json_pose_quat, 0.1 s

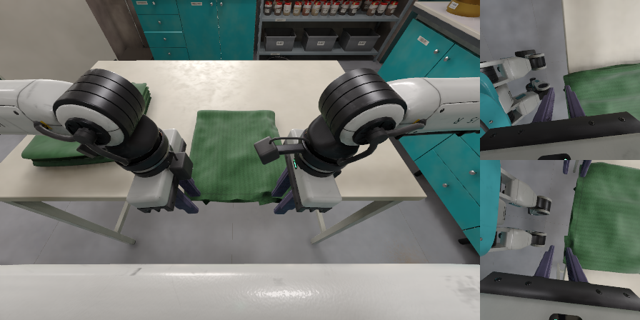R 291 -89 850, 0 13 -99, 100 2 0, 29. L 293 107 850, 1 -14 -99, 100 2 0, 29. Base. Head 0 55. Camera 142 0 1225, 58 0 -82, 0 -100 0
{"right": {"position": [0.291, -0.089, 0.850], "rotation": [0.046, -0.697, -0.714, -0.048], "gripper": 0.029}, "left": {"position": [0.293, 0.107, 0.850], "rotation": [0.050, 0.698, 0.713, -0.047], "gripper": 0.029}, "base": [0.000, 0.000, 0.000], "head": [-0.001, 0.958]}

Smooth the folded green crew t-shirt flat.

{"right": {"position": [0.292, -0.089, 0.862], "rotation": [0.047, -0.697, -0.714, -0.046]}, "left": {"position": [0.294, 0.106, 0.863], "rotation": [0.049, 0.698, 0.713, -0.047], "gripper": 0.032}}
